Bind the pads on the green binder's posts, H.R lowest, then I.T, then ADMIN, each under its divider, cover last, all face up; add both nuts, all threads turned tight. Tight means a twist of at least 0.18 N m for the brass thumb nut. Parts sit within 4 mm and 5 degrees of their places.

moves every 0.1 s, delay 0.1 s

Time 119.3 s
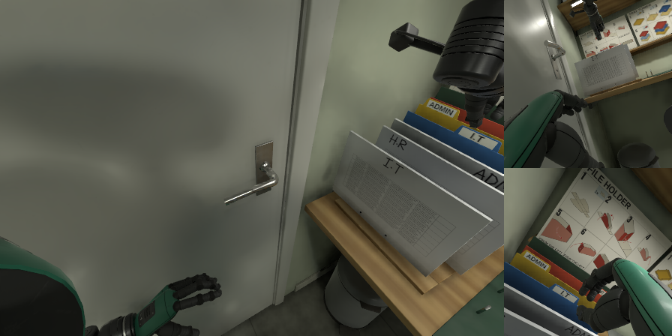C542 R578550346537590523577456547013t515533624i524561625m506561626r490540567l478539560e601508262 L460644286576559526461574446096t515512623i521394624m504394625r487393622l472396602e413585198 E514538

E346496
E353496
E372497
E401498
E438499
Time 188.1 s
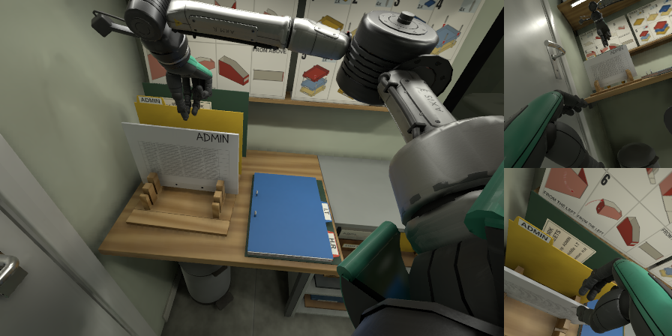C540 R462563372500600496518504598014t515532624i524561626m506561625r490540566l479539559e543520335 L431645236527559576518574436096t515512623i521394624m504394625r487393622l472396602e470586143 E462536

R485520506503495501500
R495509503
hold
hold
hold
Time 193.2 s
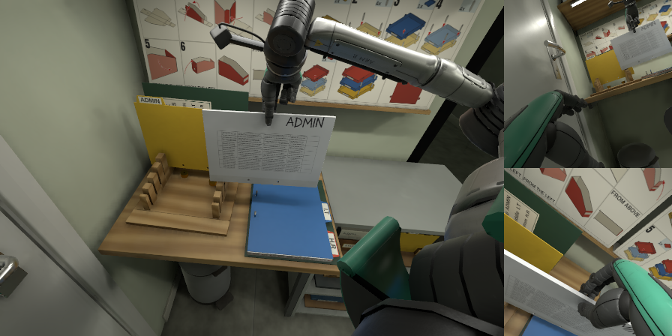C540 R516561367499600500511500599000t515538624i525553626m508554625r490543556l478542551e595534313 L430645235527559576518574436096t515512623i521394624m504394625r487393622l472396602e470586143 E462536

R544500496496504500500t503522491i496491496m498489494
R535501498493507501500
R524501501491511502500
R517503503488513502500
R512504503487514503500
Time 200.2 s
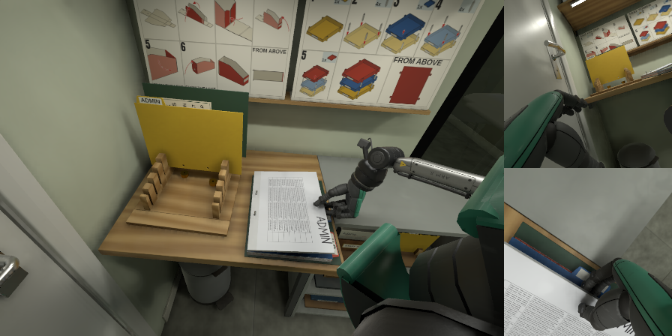C540 R553624358419559509558581493005t514537624i525558626m506557626r490543556l478542551e611550281 L431645236527559576518574436096t515512623i521394624m504394625r487393622l472396602e470586143 E462536

R502498499t501494500i499505499m500506499r500499502l500499504
R506499499t501496500m501505499r500498506l500499503
R510500499t500499501i499501500r500499504l501499506
R513500499i500499500m501504500r500497504
R514499499500499499500i500499500r500498503l501499504
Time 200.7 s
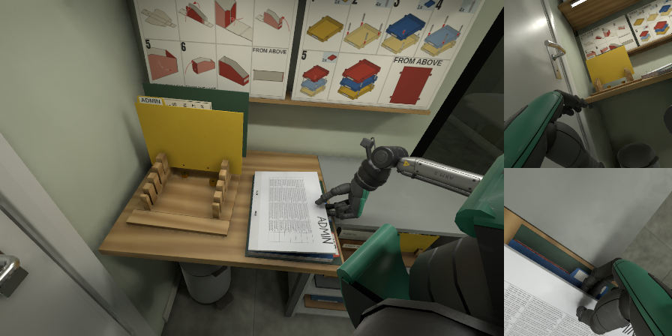C540 R555623358420559509558581493015t515532624i524563625m506560624r490541561l479540557e612550280 L431645236527559576518574436096t515512623i521394624m504394625r487393622l472396602e470586143 E462536

R513496500500498499500t500502500m501503501r500500505
R505483502500493496500t500501500i500499500m501501502r500500502
R496469505500488493500m500498501r500501501e498496511
R487460509500485491500t500499500r500501501e496494519
R483457512501484490500e494492525
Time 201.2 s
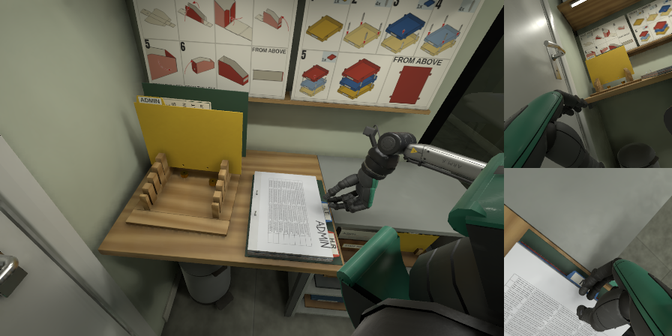C540 R557613359424566498566576502013t515533625i524561625m507562626r490540565l479539559e611548282 L431645236527559576518574436096t515512623i521394624m504394625r487393622l472396602e470585143 E462536

R478456514501483490500e491490531
R474458514501483490500
R468457517502483491500
R464459518503484491500
R461460519504484491500
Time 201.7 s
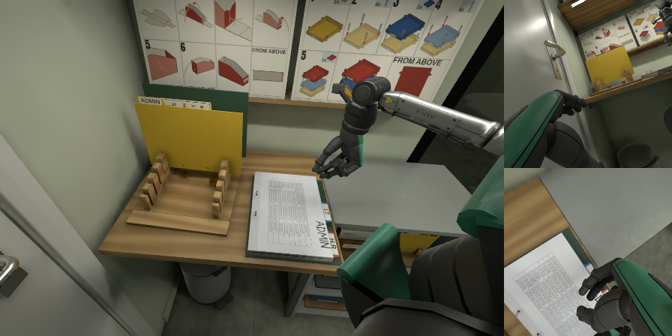C540 R544592367440578480574563525014t515532625i524561625m506561626r490541566l479539559e604541300 L430645236527559576518574436096t515512623i521394624m504394625r487393622l472396602e469586143 E462536

R459461519504484491500
R458463519504484492500
R456466518504485492500
R455468518505485492500
R453470517506485492500
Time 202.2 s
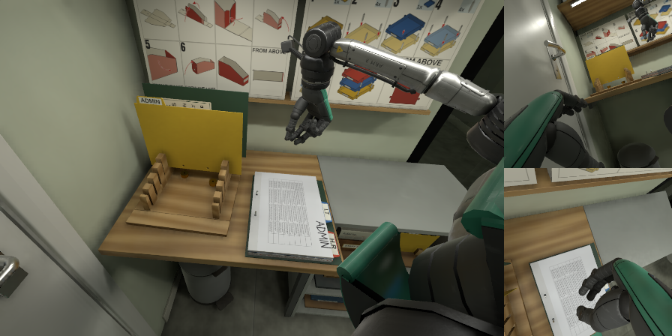C540 R523574376460587472572549549014t515532625i524561625m506561626r490541566l479539559e587532320 L430645236527559576518574436096t515512623i521394624m504394625r487393622l472396602e469586143 E462536

R452472517506485493500e456479526
R450474516507484494500e456479522
R450475516508484494500e455480518
R449478514508484493500e452482515
R450481513508484494500e454484511
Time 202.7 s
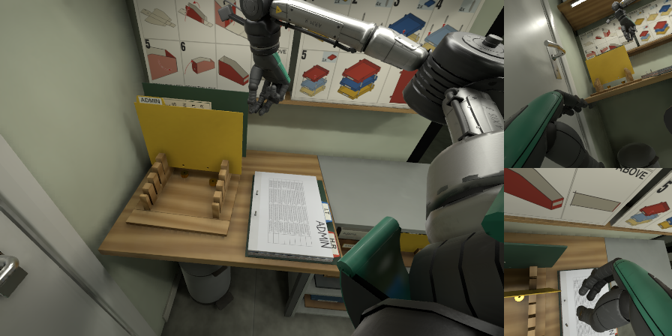C540 R500562384477594473561535571014t515532625i524561625m506561626r490541566l479539559e569524330 L431645236527559576518574436096t515512623i521394624m504394625r487393622l472396602e470586143 E462536

R451485511509483495500
R454488510509483496500
R457492509510484496500
R460495508510484496500
R462498506510484497500
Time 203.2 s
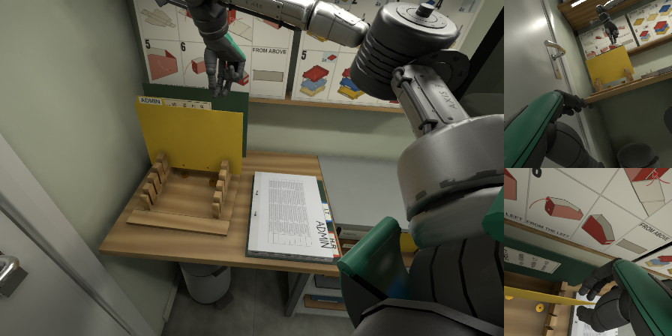C540 R475556390494599485537516591014t515532625i524561625m506561626r490541566l479539559e544517334 L431645236527559576518574436096t515512623i521394624m504394625r487393622l472396602e470586143 E462536

R466503505510484497500
R470507504510484498500
R473517503508487499500
R476523502506491500500
R485518501503495500500
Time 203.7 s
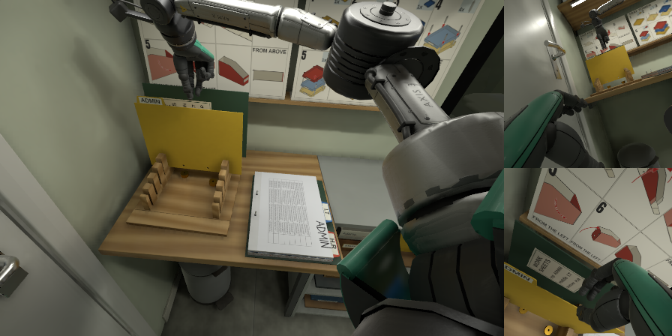C540 R460562392500600499514501599014t515532625i524561625m506561626r490541566l479539559e536519334 L430645236527559576518574436096t515512623i521394624m504394625r487393622l472396602e470586143 E462536

R494507500
hold
hold
hold
hold
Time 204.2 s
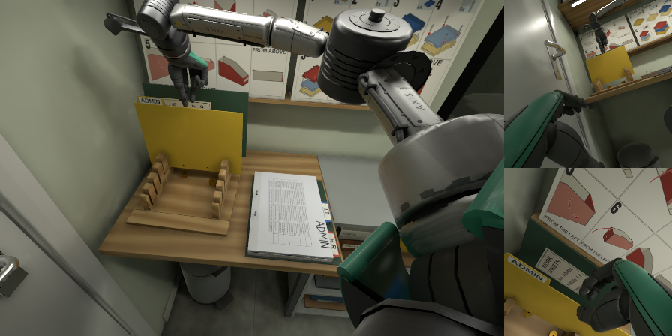C540 R458563392500600500512500599014t515532625i524561625m506561626r490541566l479539559e535520334 L430645236527559576518574436096t515512623i521394624m504394625r487393622l472396602e469586143 E462536

R499508502
R499516502
R499518502
R500515501
R500513500
